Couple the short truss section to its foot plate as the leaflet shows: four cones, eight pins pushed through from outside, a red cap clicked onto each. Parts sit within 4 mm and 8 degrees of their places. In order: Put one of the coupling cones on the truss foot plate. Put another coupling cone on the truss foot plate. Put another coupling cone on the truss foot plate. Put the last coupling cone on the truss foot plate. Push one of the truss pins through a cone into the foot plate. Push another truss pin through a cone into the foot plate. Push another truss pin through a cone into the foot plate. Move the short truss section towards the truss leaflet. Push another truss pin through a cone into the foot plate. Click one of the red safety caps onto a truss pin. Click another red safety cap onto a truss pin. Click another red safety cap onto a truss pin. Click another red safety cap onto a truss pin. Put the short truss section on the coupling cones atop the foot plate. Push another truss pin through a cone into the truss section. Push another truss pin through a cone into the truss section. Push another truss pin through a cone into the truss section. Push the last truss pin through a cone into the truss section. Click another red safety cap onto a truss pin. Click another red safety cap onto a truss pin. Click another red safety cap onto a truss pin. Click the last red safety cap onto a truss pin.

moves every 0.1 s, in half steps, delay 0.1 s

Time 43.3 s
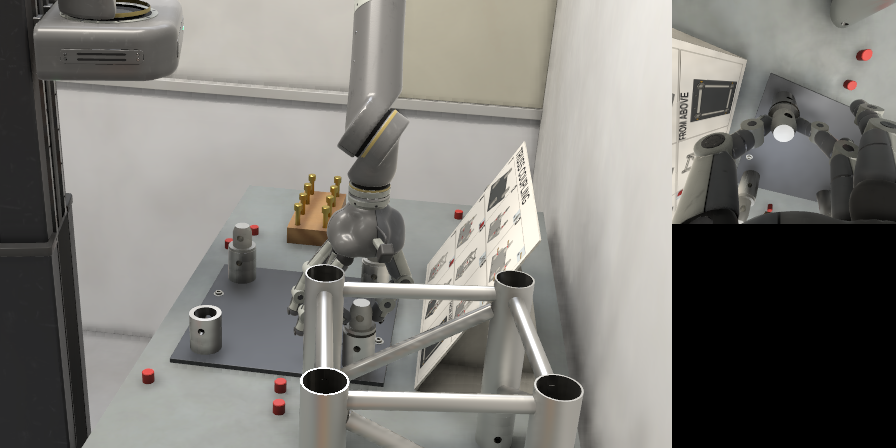C524 R514667548499600499402499480027t500474675i530595676m500523677r470595676e508525617

hold
R500502500t500521492m500469487
R500500500t500507498m500489497
Rt500499500m500501500
Rt500498500m500502500
Rt500497500m500502500
Rt500496500m500503500
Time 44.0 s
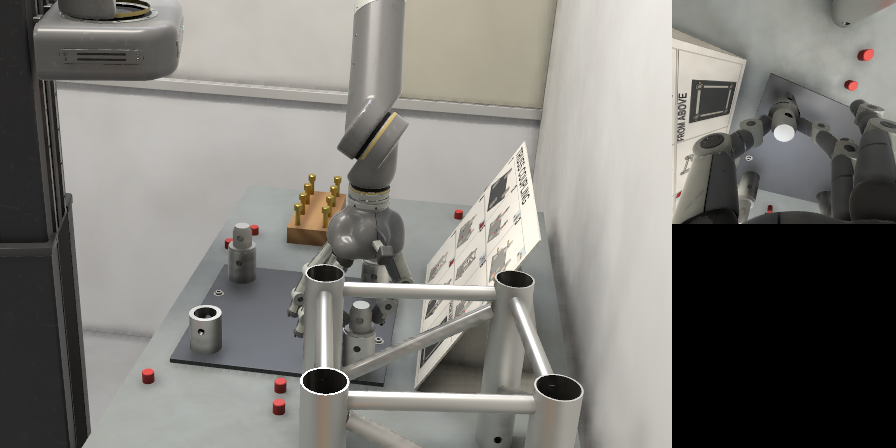C524 R514667548499600499402499480032t500471675i530595676m500526677r470595676e508526616

Rt500493500i500514493m500506500r500514493
Ri500520489r500520489
Rt500496501i500522486m500504501r500522486
Ri500515489r500515489
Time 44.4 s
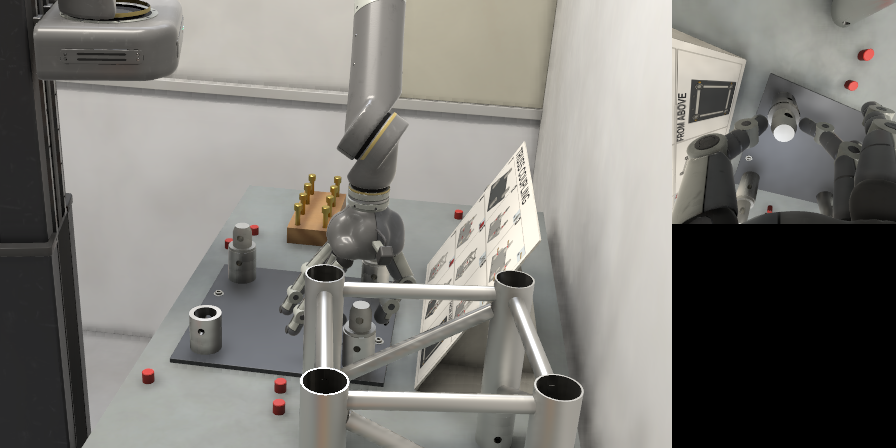C524 R514667548499600499402499480042t500466675i530607670m500531677r470607670e508526616

Ri500510492r500510492
Ri500506495r500506495
Ri500504497r500504497
R500498500
Ri500501499r500501499
